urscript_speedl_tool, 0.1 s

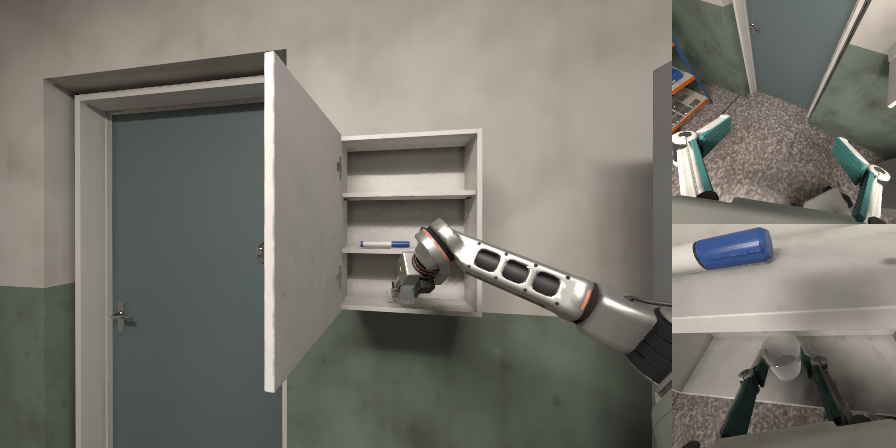R 190 186 751, -4 56 83, 100 0 5, 47. L -464 32 54, -13 62 77, 99 7 10, 144. Camera 1479, 0 0 100, 100 0 0

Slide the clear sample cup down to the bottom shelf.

speedl(in_tool([0.000, 0.000, 0.000, 0.00, 0.00, 0.00]), a=5) # right
rq_move(120) # right
speedl(in_tool([0.000, 0.000, 0.000, 0.00, 0.00, 0.00]), a=5) # left
rq_move(0) # left
